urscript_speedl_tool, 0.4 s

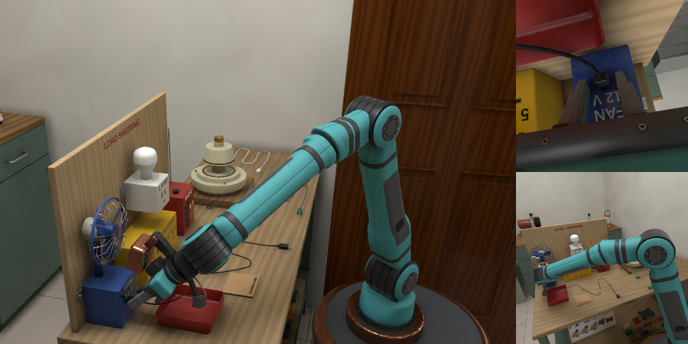R -247 731 938, -71 68 14, -21 -1 -98, 36. Camera 792, 1 40 92, 100 -3 0

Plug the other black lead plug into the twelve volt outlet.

speedl(in_tool([0.007, -0.003, -0.073, 0.01, 0.35, -0.05]), a=5)
rq_move(172)
